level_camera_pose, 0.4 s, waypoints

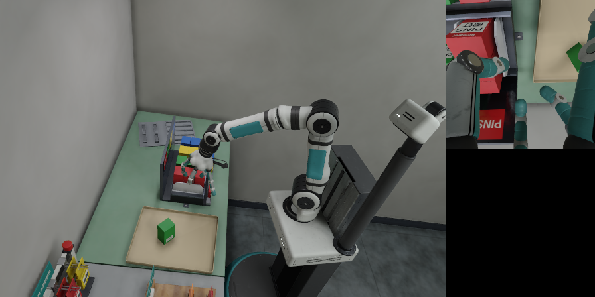R 8 1018 974, -23 97 2, -84 -19 -51, 58, tips 0 -37 146, 111 -36 131, 22 30 146, -21 30 146, -111 -36 131. Base. Camera 1228, 9 65 75, 99 -13 0
R502754493477597502416481449058t500500500i500500500m500500500r500500500l500500500 B500500500

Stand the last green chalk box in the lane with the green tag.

R495754476485599501461495408058i502499498l498500498
